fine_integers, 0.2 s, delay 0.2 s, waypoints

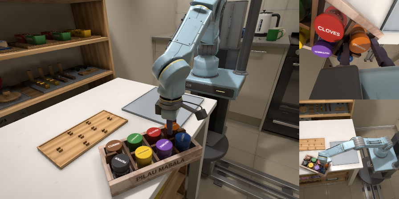R 694 100 68, 0 1 -100, -97 -25 0, 46. Base. Camera 1078 299 400, -72 -52 -46, -56 82 -3
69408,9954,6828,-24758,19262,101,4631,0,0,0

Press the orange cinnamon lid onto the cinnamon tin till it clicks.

69406,9954,5828,-24877,19097,-75,3694,-1,54,1
